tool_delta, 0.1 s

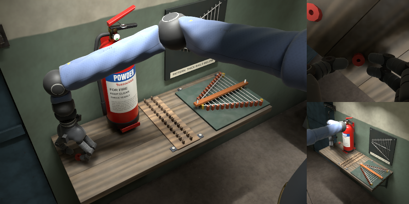R -328 901 768, 0 100 0, 96 0 -26, 38, tips 0 -31 158, 15 30 160, -15 30 160. Base. Camera 925, -1 63 77, 100 2 0

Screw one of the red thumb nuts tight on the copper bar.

R499500510501500500500t500499500i500500500m500500500 B500500500
